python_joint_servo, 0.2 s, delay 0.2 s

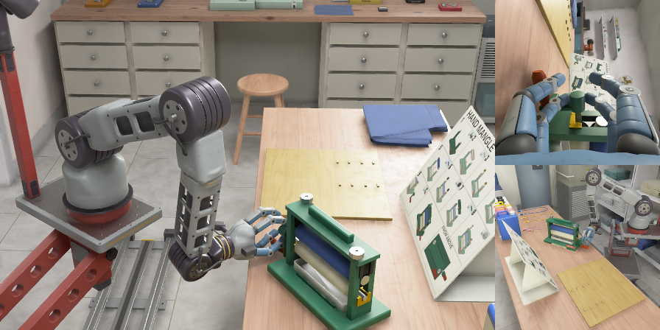R joints 94 59 134 -77 -89 -12, 499 -410 76, 96 -28 -6, 5 -3 100, 34, tips 19 -25 146, 18 25 147, -18 17 146, -18 -18 146. Torso joints 404. Base. Camera -551 -1165 947, 68 55 -47, 63 -78 -1
arm.servo_j([1.645, 1.035, 2.332, -1.352, -1.561, -0.205])
arm.gripper.move(0.034)
arm.move_thumb(0.019, -0.025, 0.146)
arm.move_index(0.018, 0.025, 0.147)
arm.move_middle(-0.018, 0.017, 0.146)
arm.move_ring(-0.018, -0.018, 0.146)
torso.move(0.404)
base.move(0.000, 0.000, 0.000)

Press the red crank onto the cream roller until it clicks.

arm.servo_j([1.652, 1.032, 2.315, -1.358, -1.556, -0.186])
arm.gripper.move(0.035)
arm.move_middle(-0.018, 0.000, 0.139)
arm.move_ring(-0.018, 0.000, 0.139)
